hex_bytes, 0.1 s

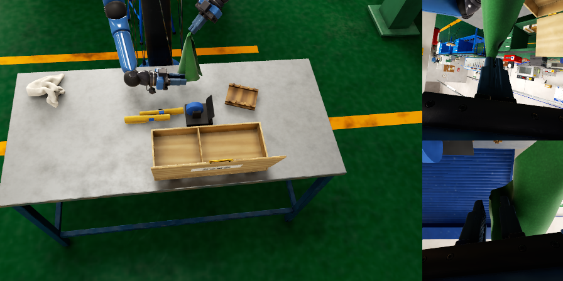R -29 1291 1014, 98 16 15, -18 20 96, 24. L 7 1046 1073, -61 53 -59, 70 0 -72, 2. Base. Camera 2312, 7 88 48, 100 -8 0

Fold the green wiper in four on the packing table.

7FC80980D800800800BEB800800800800800800FFF800800800
